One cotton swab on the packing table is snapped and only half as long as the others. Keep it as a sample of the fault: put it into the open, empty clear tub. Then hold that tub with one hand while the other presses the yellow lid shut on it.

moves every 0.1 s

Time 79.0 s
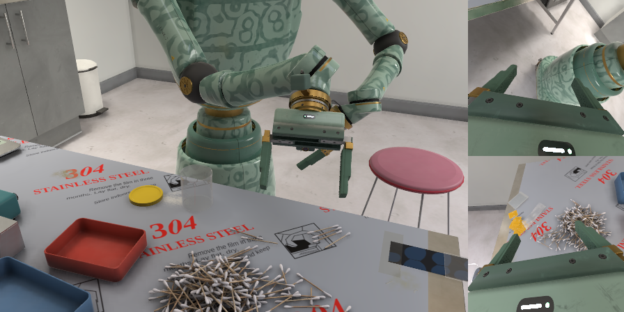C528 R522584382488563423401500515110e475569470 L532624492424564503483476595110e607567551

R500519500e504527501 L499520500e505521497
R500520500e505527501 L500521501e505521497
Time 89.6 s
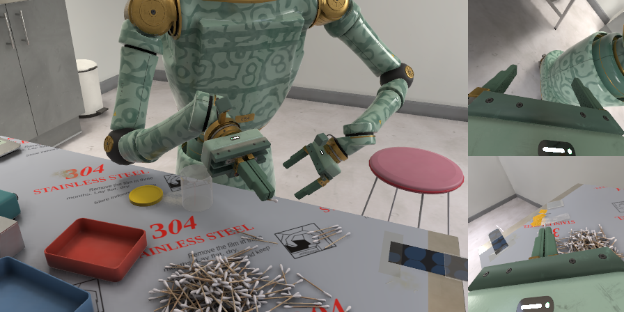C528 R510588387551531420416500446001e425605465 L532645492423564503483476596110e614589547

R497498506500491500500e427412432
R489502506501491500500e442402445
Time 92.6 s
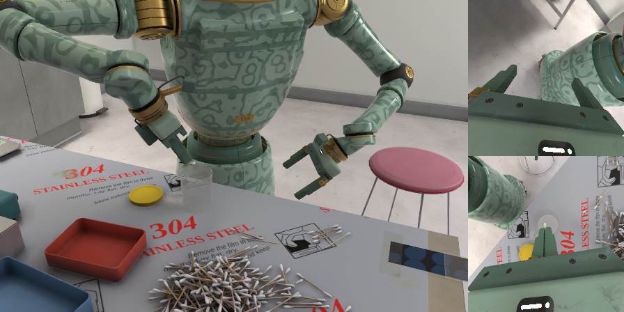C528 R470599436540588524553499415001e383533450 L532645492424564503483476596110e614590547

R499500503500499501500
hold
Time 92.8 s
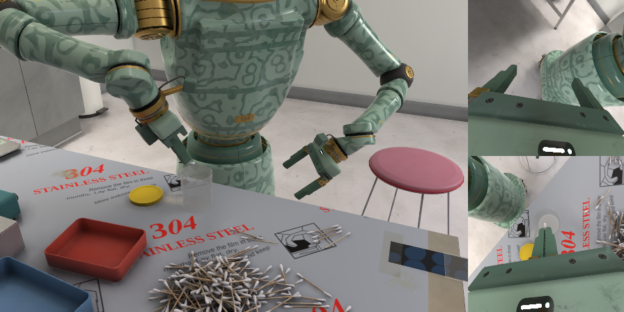C528 R470599437539589524554499416001e384533449 L532645492424564503483476596110e614590547

hold
hold
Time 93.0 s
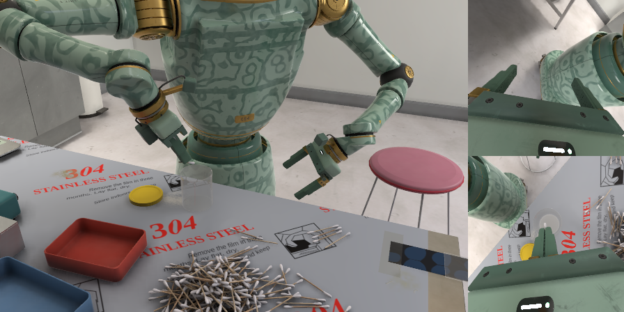C528 R470599437538589524554500416001e383533450 L532645492424564503483476596110e614590547

R503501502499500502500
R507503505497500505500
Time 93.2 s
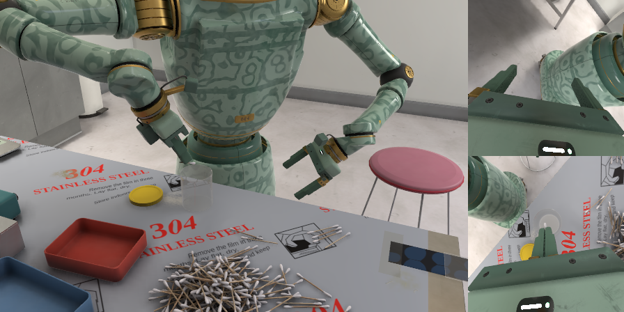C528 R470599437538590524554500416001e384533449 L532645492424564503483476596110e614590547

R511508508495499508500
R513513509494500509500
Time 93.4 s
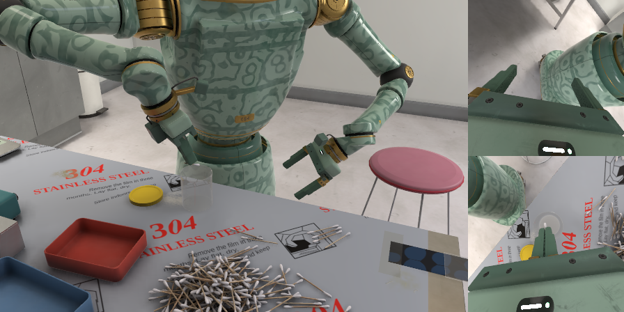C528 R472601439532592521555500416001e387531445 L532645492424564503483476596110e614590547

R512522508495500508500
R508529506496500505500
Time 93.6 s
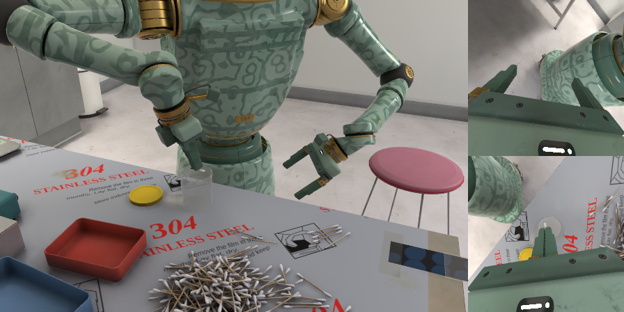C528 R476607441525595517555500416001e393530440 L532645492424564503483476596110e614590547

R503533503
R500533502e506519494
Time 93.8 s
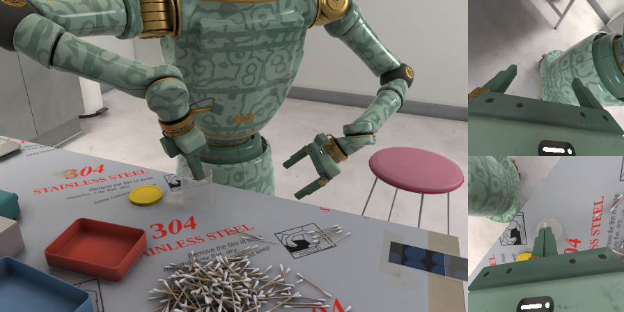C528 R476614441525596516554500416001e396532437 L532645492424564503483476596110e614590547

R499527501e503518497
R500518500500500500500
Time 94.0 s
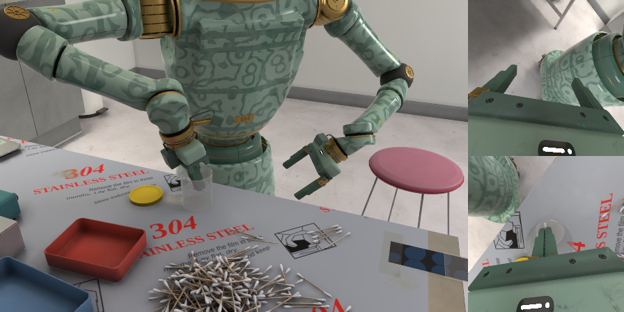C528 R476620441525596516554500416001e397536436 L532645491424564503483476596110e614590547

R500509500
R499504500500500500510 L500499500500500500497
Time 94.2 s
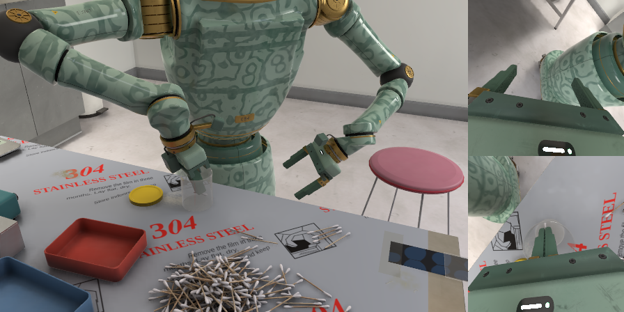C528 R476621441524596516554500416001e398537436 L532645492424564503483476596110e614589547

R499501500500500500508 L499493498499500501500
R500499501 L498486496498500501494
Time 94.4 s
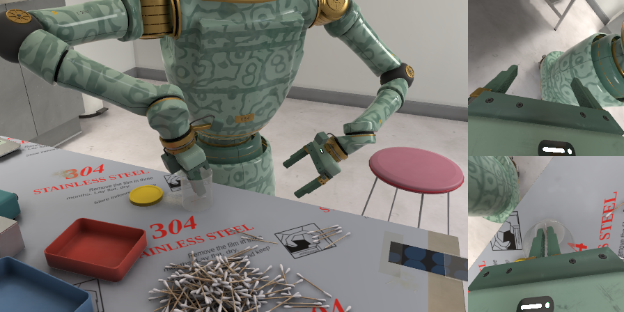C528 R476621441524596516554500416007e398537436 L531644491423564502483477596107e614589547

R500493501 L497476492498499502500
R500485500 L495466488497499503497
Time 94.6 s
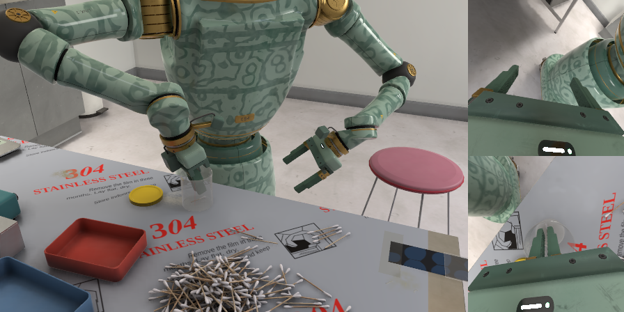C528 R476620441524596516554500416007e397537436 L531638489422563500483478596101e615588546

R500475500 L493456484495499504500
R500466500 L492450482495499504500
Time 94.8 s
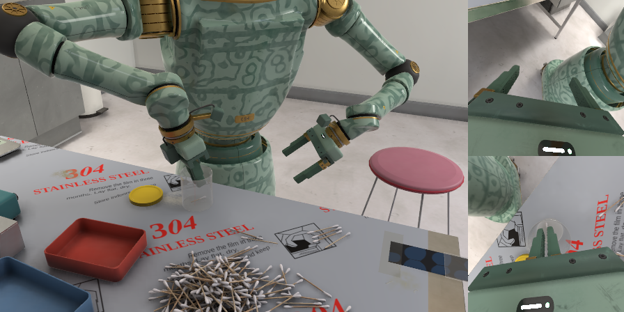C528 R476614441524596516555500416007e396535437 L529628485420561497483482597101e616586544

R497460500500501499500 L490449480495498505500
R492460501501503498500 L487453477495498505500
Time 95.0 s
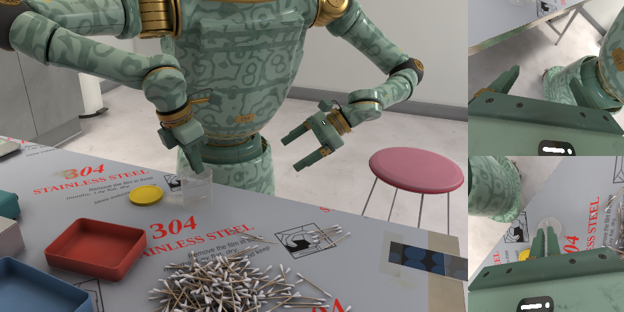C528 R475605441526595516554499416007e393532440 L527618481419558494482484597101e618584541

R484468503502505495500 L482461473494499505500
R476479504503508493531 L476469470494499505500
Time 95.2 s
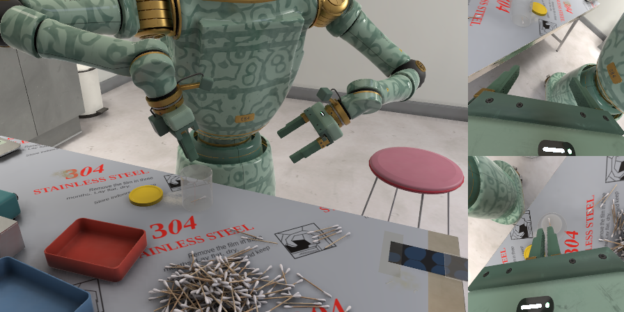C528 R471599442530594516550499413012e387532445 L523611475417555491482488598101e617584535

R467491504504510491500 L469478466494498505500
R461499505504512489540 L464484463494498505500e472518464
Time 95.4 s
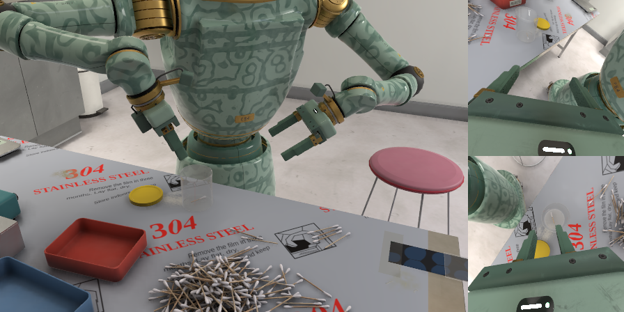C528 R464598442538591516543498410053e379536456 L517607467415552488481491598101e613587528

R459507506504513488500 L462489461495498505500e467518463
R460512505504512489531 L461492462495498504500e465516465
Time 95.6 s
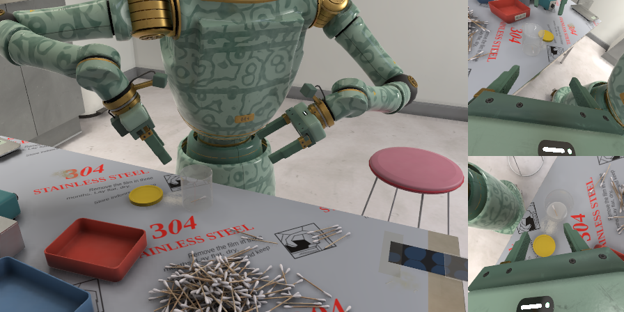C528 R456600443548587514534497406082e371543472 L509604459414548486480494598101e607591520

R463520504505511491500e486516558 L460499464495498504500
R466527504504511492503 L460506468495498503500
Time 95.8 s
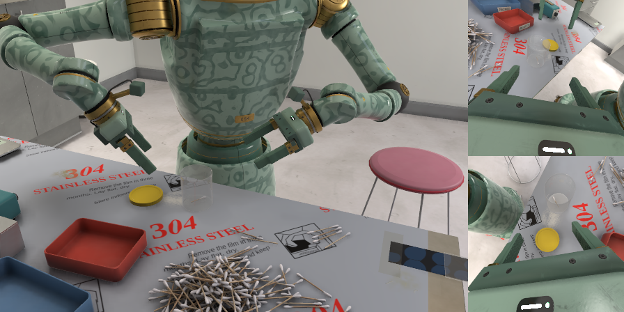C528 R448604444555583513526498404100e368547485 L500604451412545483479497598101e599594513

R471531504503509493500 L463513474496499503500
R477531504502507494500e499501519 L468516479497499502500
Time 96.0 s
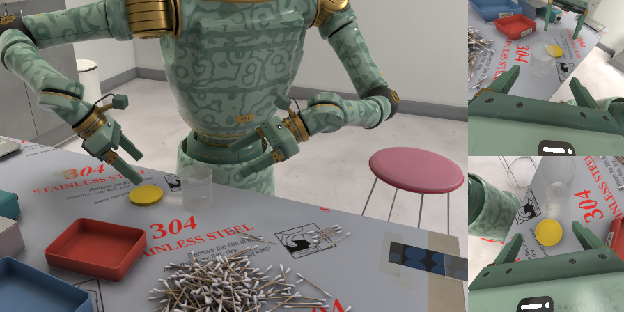C528 R443611444560579511520499402100e367548493 L493607446412543482479499598101e591596509

R484525503502505496500e499493506 L476515485
R489517502501503498500e499492500 L483512491499499501500
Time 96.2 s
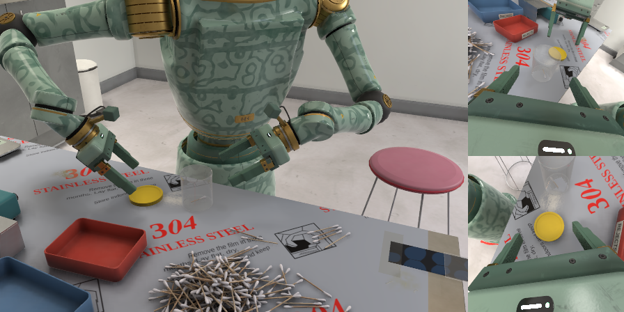C528 R440616445563577510517500401100e367547494 L488610443412543481479499598101e586598506

R494508501500502499500e500495499 L491507496
R497503500e500499500 L497503499499499500500
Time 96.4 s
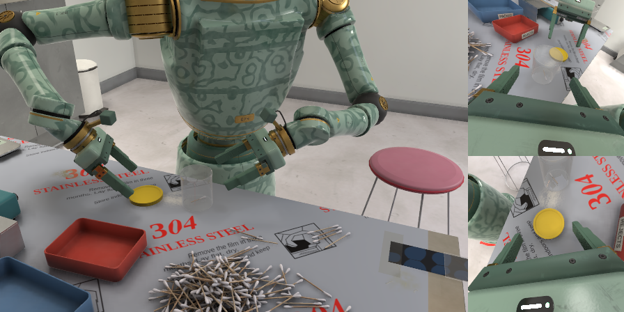C528 R439617445563577510516500401100e366546494 L487611442411542481479499598101e583599506

R499500500500500500500
L500500500
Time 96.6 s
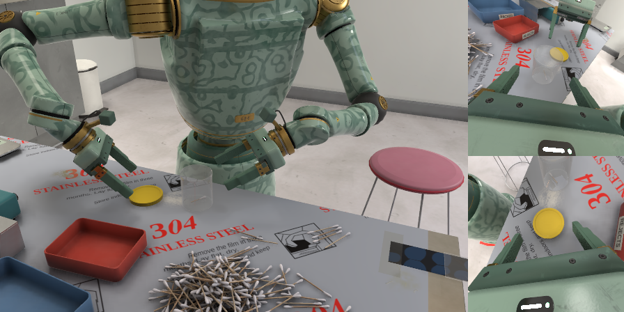C528 R438617445564577510516500401100e366546494 L486611442412542480478500598101e583599506

hold
hold
hold
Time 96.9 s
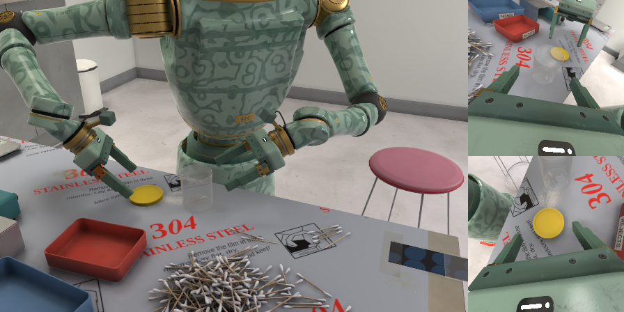C528 R438617445563577510516500401100e366546494 L486611442412542480478500598101e583599506

hold
L500499501
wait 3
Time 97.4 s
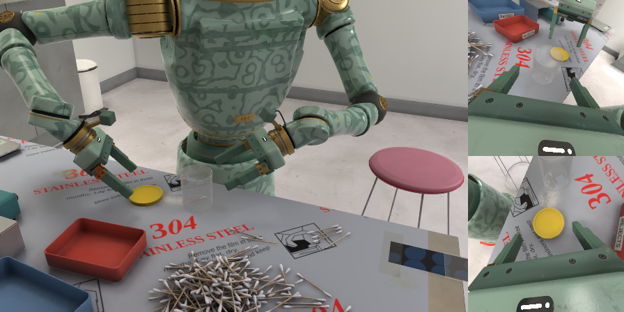C528 R439617444563577510516500401100e366546494 L486611442412542480478500598101e583599506

R506504500500500500496e500496491 L494504499500500500494
R512509500500500500492e501493481 L487508498500500500489
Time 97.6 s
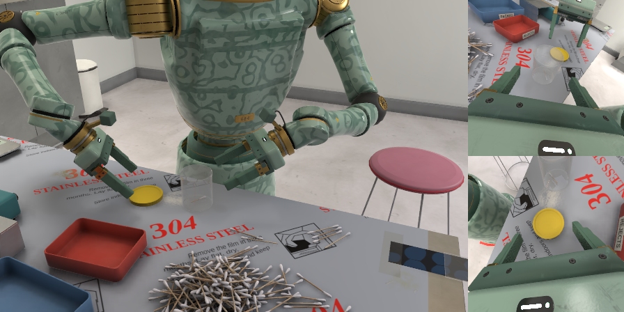C528 R439617444563577510516500401100e366546493 L486611442412542480478500598097e582599506

R517515500e502491472 L480514497
R518516500e504491469 L475517496500500500496
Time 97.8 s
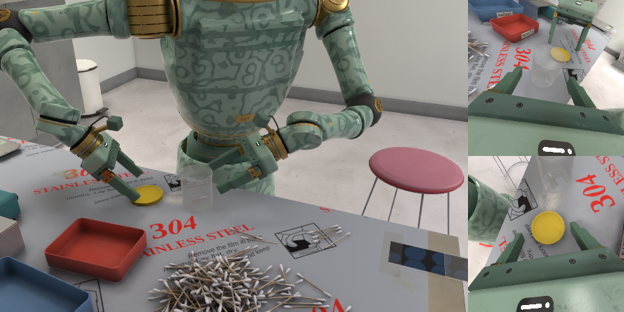C528 R443621444563577510516500401092e367544487 L482615441412542480478500598090e579600505

R513513501 L474516496
R507509501500500500493 L477512496
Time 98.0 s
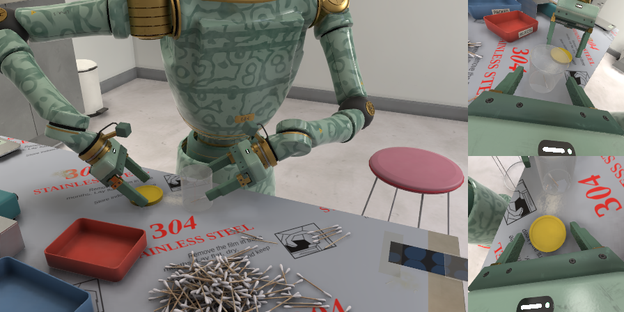C528 R446624444563577510516500401092e368542482 L476618440411542480478500598086e573601504

R502504500 L483508497
L488506498
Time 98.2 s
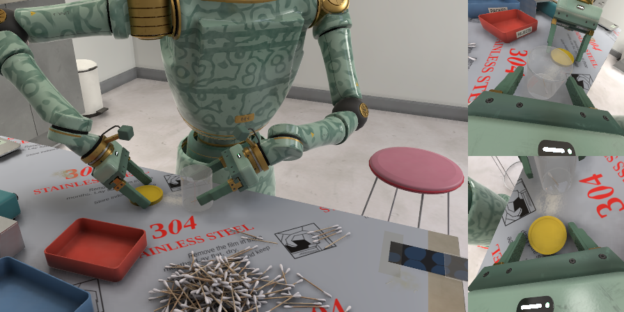C528 R447625444563577510516500401085e368542480 L472620439411542480478500598086e570602503

L494503500
hold
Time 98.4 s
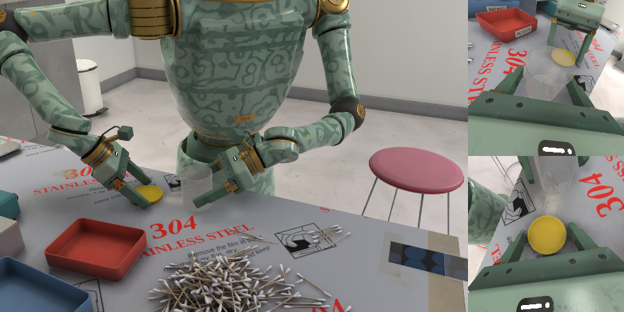C528 R446625444563577510516500401085e368542480 L471621439411542480478500598086e568602503

hold
R500499501500500500487 L500499500500500500486
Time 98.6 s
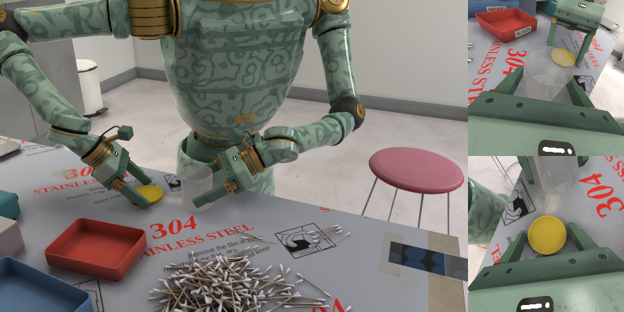C528 R447625444563577510516500401085e368542480 L471621439411542480478500598086e568602503

hold
hold
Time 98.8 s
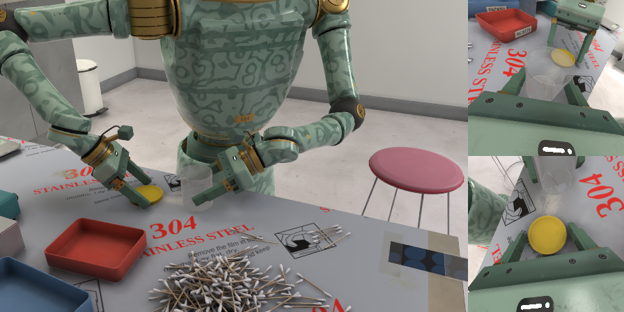C528 R447625444563577510516500401085e368542480 L470621439411542480478500598072e568602503

R500500500
hold
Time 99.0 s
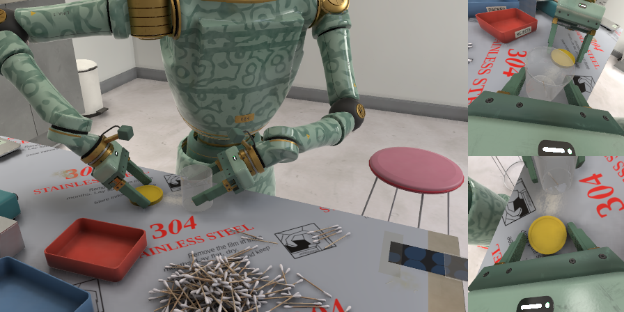C528 R447625444563577510516500401076e368542480 L470621439411542480478500598072e568602503

hold
R500499500 L500500500500500500492
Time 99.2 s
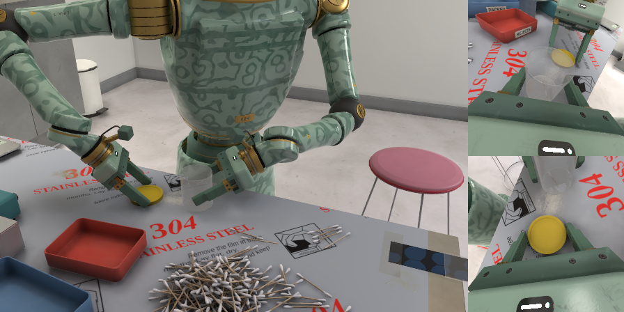C528 R447625444563577510516500401076e368542480 L470621439411542480478500598072e568602503

R501494500500500500495
R503487499e500495503
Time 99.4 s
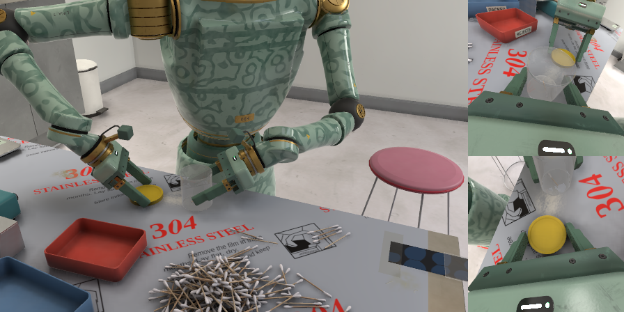C528 R447625444563577510516500401076e368542481 L470621439411542480478500598067e568602503

R506477498500498500500e499492503
R509468497500497500500
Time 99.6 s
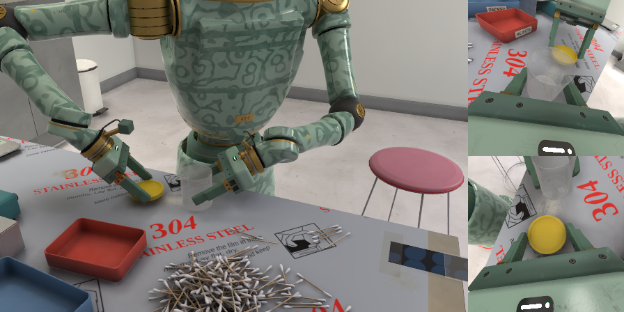C528 R447622444563577510516500401076e368541481 L470621439411542480478500598066e568601503

R512460495500495500500
R516457493500492499500
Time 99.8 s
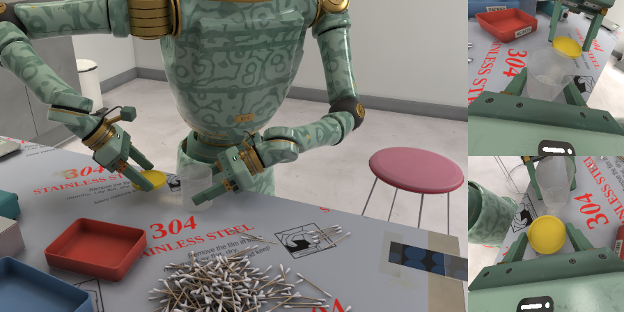C528 R449614443563577512518500402076e368540482 L470621439411542480478500598066e568601503

R522463491500491499500
R526473489500491499500
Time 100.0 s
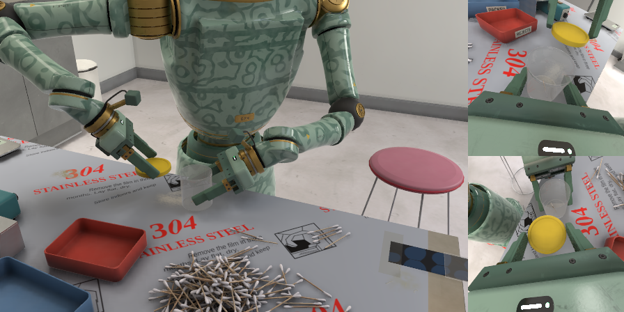C528 R454604441562577517526500403076e369539478 L470621439411542480478500598066e568601503

R526485489500492499500
R524493489500494500500
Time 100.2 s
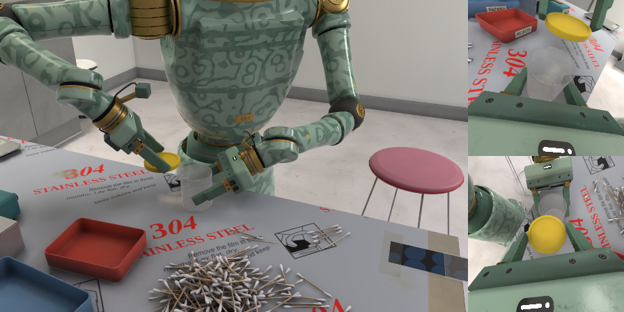C528 R459600439561577521532500405076e371539471 L470621439411542480478500598066e568601503

R519498491500497500500
R513500494500498500500
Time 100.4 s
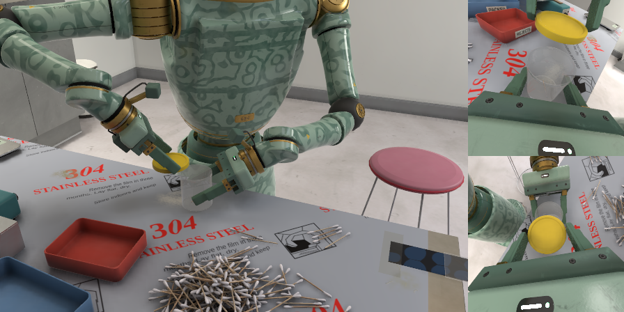C528 R463600437560577522535500406076e374539465 L470621439411542480478500598066e568601503

R507500497
R503500499
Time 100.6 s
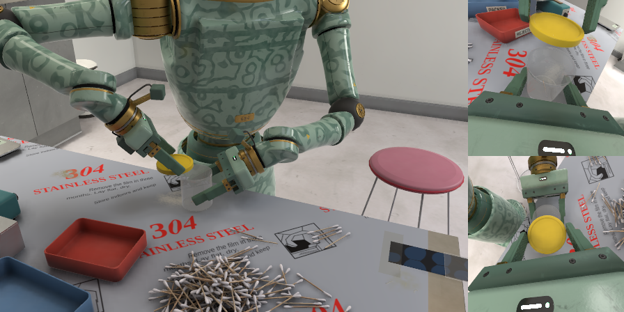C528 R465600436560577523536500407076e375539463 L470621439411542480478500598066e568601503

R501500500
hold
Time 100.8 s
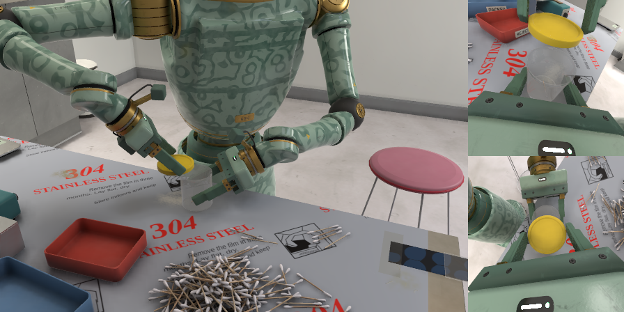C528 R466600436560577523536500407076e375539463 L470621439411542480478500598066e568601503

hold
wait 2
R505502502501500496500
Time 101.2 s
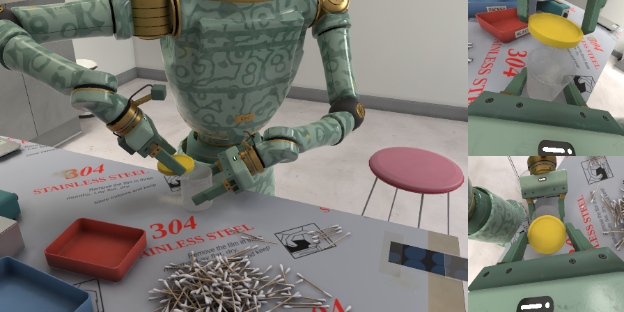C528 R466600436560577523536500407076e375539463 L470621439411542480478500598066e568601503

R510505504502500492500
R515508505503500489500
